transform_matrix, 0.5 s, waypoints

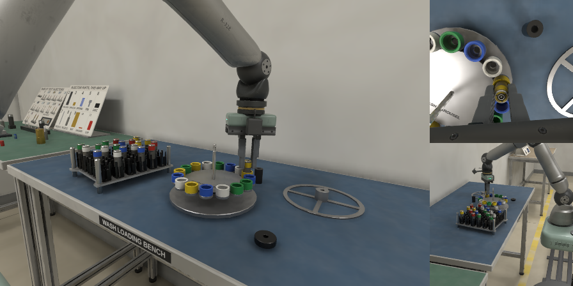R 551 -77 83, 0 0 -100, 63 -78 0, 18. Camera 63 -293 243, 82 53 -21, 55 -84 3
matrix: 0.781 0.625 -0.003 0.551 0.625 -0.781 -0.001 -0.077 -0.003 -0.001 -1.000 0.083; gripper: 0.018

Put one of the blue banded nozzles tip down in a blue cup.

matrix: 0.781 0.625 -0.002 0.551 0.625 -0.781 -0.001 -0.077 -0.002 0.000 -1.000 0.102; gripper: 0.033
